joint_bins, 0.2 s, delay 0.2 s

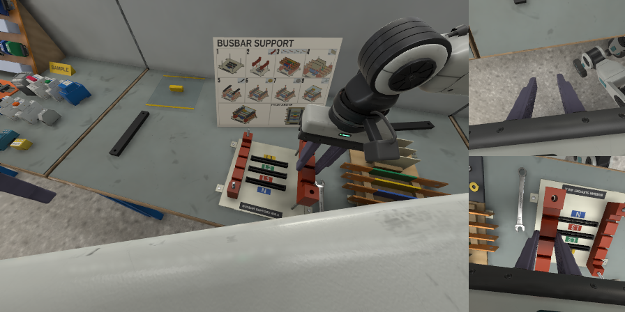R joints 92 62 -85 138 96 -94 99, 302 -218 117, 0 0 -100, 38 93 0, 30. L joints 143 92 -130 128 -83 101 15, 310 390 141, 0 0 -100, -38 -92 0, 41. Torso joints 327. Base. Camera 138 -10 473, 52 -7 -85, -14 -99 0

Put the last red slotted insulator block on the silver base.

128 128 128 128 127 128 128 0 128 128 128 128 128 128 128 82 128 128 128 128
